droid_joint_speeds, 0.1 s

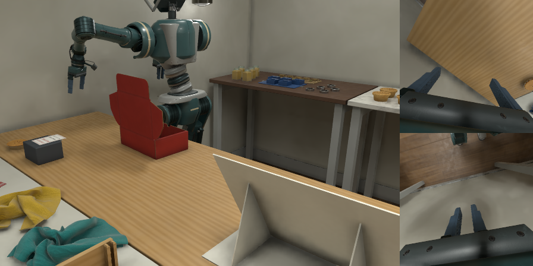R joints 69 51 -83 137 64 -92 84, 329 -159 170, 17 0 -98, 0 100 0, 22. L joints 38 109 -57 130 79 -63 63, 297 451 191, 15 12 -98, -54 84 2, 109. Torso joints 463. Base. Camera -1479 1376 586, 65 -69 -32, -73 -69 -1

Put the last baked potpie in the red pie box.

[0.00, 0.00, 0.00, 0.00, 0.00, 0.00, 0.00, 0.80, -0.07, 0.26, -0.39, -0.37, 0.03, 0.45, 0.02, 0.01, 0.000, 0.000, 0.000, 0.00]
